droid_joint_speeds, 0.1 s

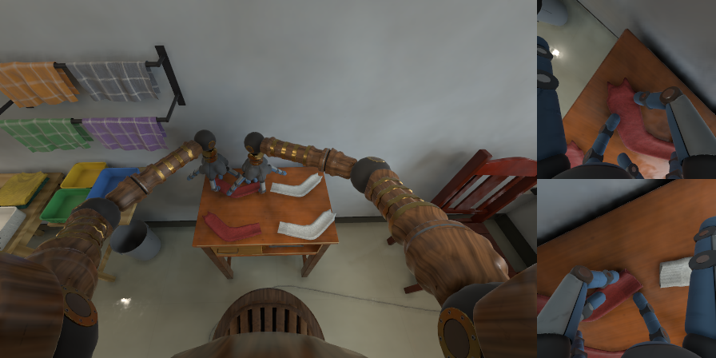R joints 14 59 -91 75 60 -82 -141, 675 47 12, 0 0 -100, -91 -41 0, 44, tips 0 -32 179, 143 0 160, 0 31 179, -146 0 157. L joints 47 52 -89 85 -128 87 34, 695 240 8, 0 0 -100, 100 -7 0, 42, tips 0 31 178, 146 0 157, 0 -31 178, -146 0 157. Torso joints 407. Base. Head 0 55. Camera 101 -8 862, 58 0 -81, 0 -100 0

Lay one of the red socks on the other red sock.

[0.00, 0.00, 0.00, 0.00, 0.00, 0.00, 0.00, 0.77, 0.000, 0.000, 0.000, 0.000, 0.000, 0.000, 0.000, 0.000, 0.000, 0.000, 0.000, 0.000, 0.01, 0.00, 0.00, 0.01, 0.00, 0.00, 0.00, 0.84, 0.000, -0.021, -0.010, -0.035, 0.000, 0.030, 0.001, 0.027, -0.010, 0.030, 0.000, 0.025, 0.000, 0.000, 0.000, 0.00, 0.00, 0.00]
